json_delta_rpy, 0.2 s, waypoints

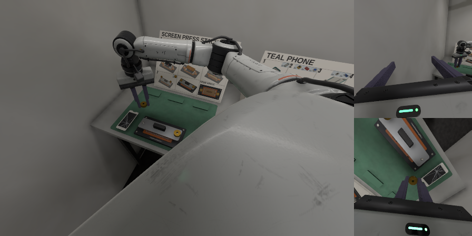R 536 -212 82, 1 0 -100, 40 92 1, 29. L 361 385 427, 91 -41 -11, -41 -91 0, 128. Base. Head -42 52. Camera 125 -51 506, 45 -41 -79, -68 -74 0

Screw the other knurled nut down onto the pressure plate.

{"right": {"position": {"x": -20.2, "y": 18.2, "z": -0.9}, "rotation": {"roll": -0.3, "pitch": 0.4, "yaw": 23.0}, "grip": 0.00}, "left": {"position": {"x": -0.1, "y": 0.0, "z": 0.0}}, "base": {"forward": 0.1, "left": -0.2, "turn_left": 0.0}, "head": {"pan": 0.1, "tilt": 0.0}}
